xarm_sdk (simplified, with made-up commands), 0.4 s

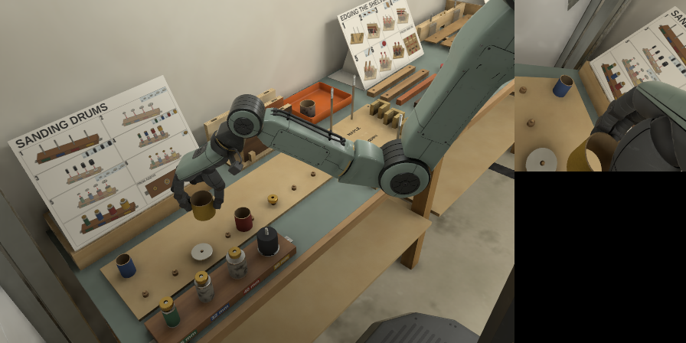R 526 386 153, 2 2 -100, 77 64 3, 47, tips 19 22 149, 31 87 150, 8 88 150, -13 50 69. Base. Camera -126 736 815, 60 -49 -63, -68 -72 -9
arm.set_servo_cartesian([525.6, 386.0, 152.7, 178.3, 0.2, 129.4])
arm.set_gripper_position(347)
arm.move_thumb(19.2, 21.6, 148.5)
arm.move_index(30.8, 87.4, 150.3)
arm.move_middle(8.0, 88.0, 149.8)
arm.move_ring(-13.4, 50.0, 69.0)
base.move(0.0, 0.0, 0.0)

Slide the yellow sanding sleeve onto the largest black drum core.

arm.set_servo_cartesian([425.7, 329.5, 149.1, 179.0, 0.0, 129.9])
arm.set_gripper_position(237)
arm.move_thumb(20.3, 31.0, 146.9)
arm.move_index(30.6, 82.2, 148.8)
arm.move_middle(7.9, 83.3, 148.5)
arm.move_ring(-13.4, 51.4, 68.0)
base.move(0.1, 0.0, 0.0)
